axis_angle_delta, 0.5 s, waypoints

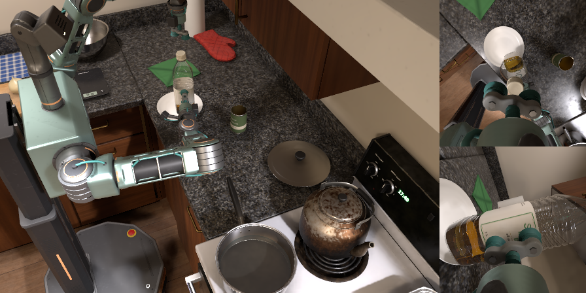R 511 138 141, 27 96 1, -1 -1 100, 0. L 530 198 378, 1 0 -100, 60 -80 1, 40. Camera 142 -1113 1192, 27 64 -72, 92 -38 0

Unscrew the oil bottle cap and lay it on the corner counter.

right position: 0.3 7.2 -3.2; rotation: -0.05 -0.03 1.00 7.4
left position: 0.4 3.3 -3.5; rotation: 0.04 0.04 1.00 8.1
